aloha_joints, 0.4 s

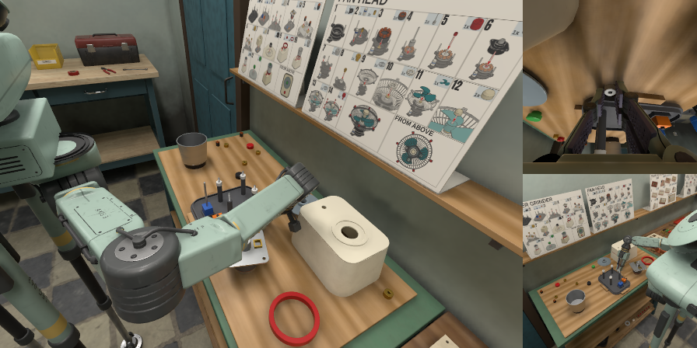R joints 78 100 -96 104 -53 77 100, 654 -107 38, -9 46 -88, -98 -18 0, 17. Torso joints 619. Base. Camera 365 -591 615, 40 71 -58, 88 -47 3
[1.354, 1.750, -1.667, 1.809, -0.933, 1.335, 1.737, 0.14, 0.619, 0.000, 0.000, 0.000]

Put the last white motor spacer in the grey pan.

[1.380, 1.789, -1.619, 1.816, -0.890, 1.372, 1.740, 0.08, 0.619, 0.000, 0.000, 0.000]
